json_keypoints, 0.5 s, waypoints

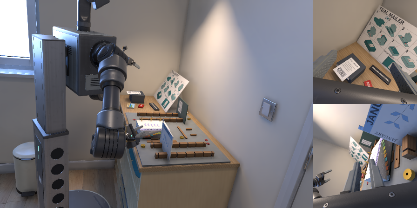R 260 -263 119, 96 29 3, 18 -53 -83, 18. L 584 342 321, 85 20 -49, 24 -97 2, 110. Base. Camera -417 -1123 652, 62 71 -33, 77 -62 12
{"right": {"points": [144.8, -297.8, 115.2, 256.2, -253.2, 134.2, 263.1, -273.0, 102.8]}, "left": {"points": [481.9, 318.1, 379.3, 599.2, 278.5, 321.9, 568.6, 404.8, 319.4]}, "base": [0.0, 0.0, 0.000]}

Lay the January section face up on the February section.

{"right": {"points": [170.0, -457.2, 140.7, 250.9, -366.8, 145.8, 272.0, -392.5, 127.9]}, "left": {"points": [482.3, 317.8, 379.2, 599.6, 278.2, 321.7, 569.0, 404.5, 319.2]}, "base": [0.4, -0.1, 0.000]}
